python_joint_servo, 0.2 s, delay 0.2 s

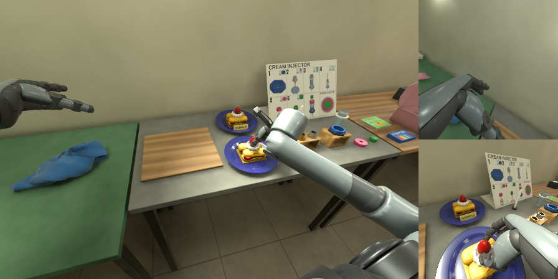R joints -9 63 5 130 32 -80 102, 524 -403 82, 39 30 -87, 49 -87 -8, 14, tips 17 25 124, 25 67 125, 6 44 70, -13 41 62. L joints 48 69 -12 121 -123 70 -75, 574 111 332, 49 -70 -52, -84 -55 -5, 96, tips 17 13 122, 29 -106 123, 6 -107 125, -18 -107 121. Torso joints 587. Base. Head -23 39. Camera 129 -34 502, 71 -31 -63, -40 -92 0
right.servo_j([-0.150, 1.100, 0.080, 2.275, 0.552, -1.393, 1.788])
right.gripper.move(0.014)
right.move_thumb(0.017, 0.025, 0.124)
right.move_index(0.025, 0.067, 0.125)
right.move_middle(0.006, 0.044, 0.070)
right.move_ring(-0.013, 0.041, 0.062)
left.servo_j([0.837, 1.208, -0.214, 2.106, -2.151, 1.222, -1.303])
left.gripper.move(0.096)
left.move_thumb(0.017, 0.013, 0.122)
left.move_index(0.029, -0.106, 0.123)
left.move_middle(0.006, -0.107, 0.125)
left.move_ring(-0.018, -0.107, 0.121)
torso.move(0.587)
base.move(0.000, 0.000, 0.000)
head.move(-0.406, 0.683)

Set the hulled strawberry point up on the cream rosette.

right.servo_j([-0.151, 1.098, 0.076, 2.273, 0.546, -1.389, 1.789])
right.gripper.move(0.017)
right.move_thumb(0.017, 0.023, 0.124)
right.move_index(0.025, 0.069, 0.125)
